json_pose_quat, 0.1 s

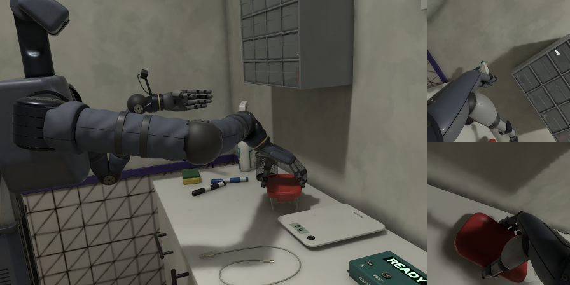R 678 -108 917, 3 2 -100, 93 -37 2, 96, tips 16 -10 124, 21 103 125, 4 100 125, -13 100 122, -28 95 107. L 522 177 1175, 74 -67 2, -67 -74 4, 96, tips 15 12 123, 21 -106 124, 4 -106 125, -13 -107 122, -28 -104 102. Camera 202 -1037 1300, 27 93 -23, 95 -29 -7
{"right": {"position": [0.678, -0.108, 0.917], "rotation": [0.000, -0.828, -0.560, -0.019], "gripper": 0.096, "thumb": [0.016, -0.010, 0.124], "index": [0.021, 0.103, 0.125], "middle": [0.004, 0.100, 0.125], "ring": [-0.013, 0.100, 0.122], "little": [-0.028, 0.095, 0.107]}, "left": {"position": [0.522, 0.177, 1.175], "rotation": [0.271, 0.657, -0.237, 0.662], "gripper": 0.096, "thumb": [0.015, 0.012, 0.123], "index": [0.021, -0.106, 0.124], "middle": [0.004, -0.106, 0.125], "ring": [-0.013, -0.107, 0.122], "little": [-0.028, -0.104, 0.102]}}

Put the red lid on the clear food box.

{"right": {"position": [0.678, -0.108, 0.916], "gripper": 0.081, "thumb": [0.015, 0.007, 0.127], "index": [0.021, 0.097, 0.126], "middle": [0.005, 0.092, 0.125], "ring": [-0.012, 0.097, 0.122]}, "left": {"position": [0.522, 0.178, 1.175]}}
